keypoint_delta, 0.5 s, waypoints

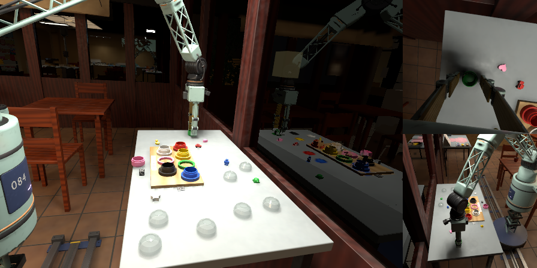R -24 358 1181, 1 100 1, 22 1 -97, 68. Base. Camera 385, 2 31 95, 100 -7 0

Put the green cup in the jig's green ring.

R500495499504501478494500521
